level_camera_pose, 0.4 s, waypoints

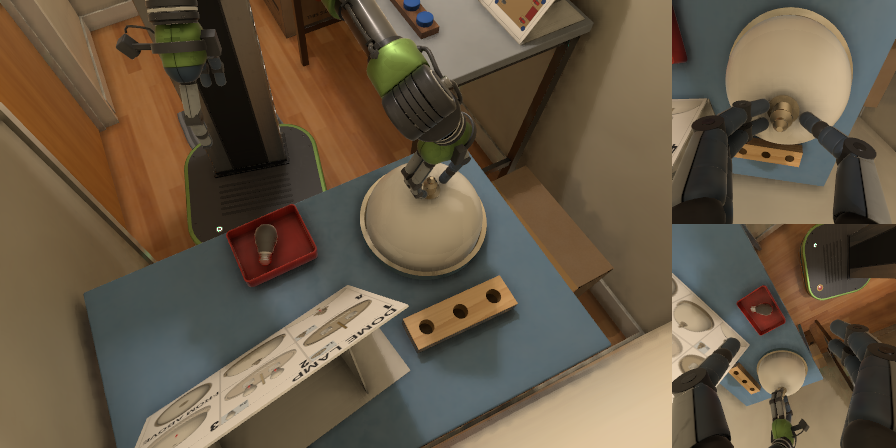R -217 538 481, 0 100 0, -3 0 100, 100, tips 0 -59 146, 12 58 147, -12 58 147. L 133 718 453, -7 100 -4, 90 8 43, 33, tips 0 26 145, 12 -24 146, -12 -24 147. Base. Camera 868, -5 89 46, 100 5 0
R446634370500600500497500600100t500500500i500500500m500500500 L533680363493600496590508543033t500500500i500500500m500500500 B500500500

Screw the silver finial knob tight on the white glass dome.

L533679363500600492503508600035t500501500i500499500m500499500
